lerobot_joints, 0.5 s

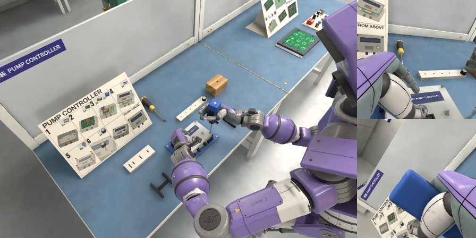R joints 14 0 -25 114 -10 -19 95, 491 48 214, 52 85 -1, 85 -52 2, 5, tips 15 32 122, 21 59 123, 4 46 121, -12 51 120. L joints 80 55 -88 94 101 -16 23, 516 103 107, -12 -70 -70, -99 17 0, 13, tips 15 -27 124, 15 -67 125, 6 -43 75, -10 -40 66. Torso joints 476. Base. Camera 214 596 1006, 35 -48 -80, -82 -57 -2
{"right_j1.pos": 14.4, "right_j2.pos": -0.5, "right_j3.pos": -24.8, "right_j4.pos": 114.2, "right_j5.pos": -9.8, "right_j6.pos": -18.8, "right_j7.pos": 95.2, "right_grip.pos": 6, "right_thumb_x.pos": 14.9, "right_thumb_y.pos": 31.8, "right_thumb_z.pos": 121.6, "right_index_x.pos": 21.0, "right_index_y.pos": 58.8, "right_index_z.pos": 123.2, "right_middle_x.pos": 4.0, "right_middle_y.pos": 45.9, "right_middle_z.pos": 121.4, "right_ring_x.pos": -12.0, "right_ring_y.pos": 51.4, "right_ring_z.pos": 119.7, "left_j1.pos": 80.2, "left_j2.pos": 54.6, "left_j3.pos": -88.0, "left_j4.pos": 94.5, "left_j5.pos": 101.4, "left_j6.pos": -16.0, "left_j7.pos": 23.2, "left_grip.pos": 13, "left_thumb_x.pos": 15.0, "left_thumb_y.pos": -27.2, "left_thumb_z.pos": 124.2, "left_index_x.pos": 15.3, "left_index_y.pos": -66.6, "left_index_z.pos": 125.2, "left_middle_x.pos": 6.3, "left_middle_y.pos": -43.4, "left_middle_z.pos": 74.5, "left_ring_x.pos": -10.0, "left_ring_y.pos": -40.3, "left_ring_z.pos": 66.3, "t1.pos": 476.5, "forward.pos": 0.0, "left.pos": 0.0, "turn_left.pos": 0.0}

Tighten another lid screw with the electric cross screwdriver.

{"right_j1.pos": 17.4, "right_j2.pos": 5.8, "right_j3.pos": -27.2, "right_j4.pos": 114.1, "right_j5.pos": -4.0, "right_j6.pos": -18.8, "right_j7.pos": 96.7, "right_grip.pos": 0, "right_thumb_x.pos": 14.4, "right_thumb_y.pos": 44.1, "right_thumb_z.pos": 118.6, "right_index_x.pos": 20.5, "right_index_y.pos": 53.7, "right_index_z.pos": 121.7, "right_middle_x.pos": 4.0, "right_middle_y.pos": 45.4, "right_middle_z.pos": 121.1, "right_ring_x.pos": -11.7, "right_ring_y.pos": 49.3, "right_ring_z.pos": 118.7, "left_j1.pos": 80.3, "left_j2.pos": 54.6, "left_j3.pos": -88.0, "left_j4.pos": 94.4, "left_j5.pos": 101.4, "left_j6.pos": -16.0, "left_j7.pos": 23.3, "left_grip.pos": 14, "left_thumb_x.pos": 15.4, "left_thumb_y.pos": -26.5, "left_thumb_z.pos": 124.8, "left_index_x.pos": 15.1, "left_index_y.pos": -67.0, "left_index_z.pos": 125.3, "left_middle_x.pos": 6.2, "left_middle_y.pos": -43.4, "left_middle_z.pos": 74.5, "left_ring_x.pos": -9.9, "left_ring_y.pos": -40.3, "left_ring_z.pos": 66.4, "t1.pos": 476.3, "forward.pos": 0.1, "left.pos": -0.2, "turn_left.pos": 0.0}
